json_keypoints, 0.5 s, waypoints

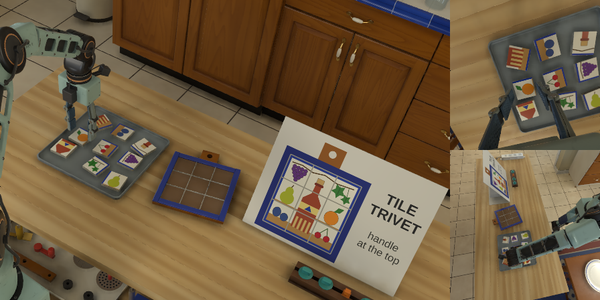R 592 271 43, 0 -1 -100, 6 -100 1, 59. Base. Camera -316 -600 1223, 65 30 -70, 54 -83 14
{"arm": {"points": [591.0, 272.0, 163.4, 589.2, 310.2, 43.1, 593.8, 231.8, 43.7]}, "base": [0.0, 0.0, 0.000]}

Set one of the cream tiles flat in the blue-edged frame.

{"arm": {"points": [591.1, 272.3, 150.6, 589.5, 310.6, 30.3, 594.0, 232.1, 30.9]}, "base": [-0.1, -0.3, 0.000]}
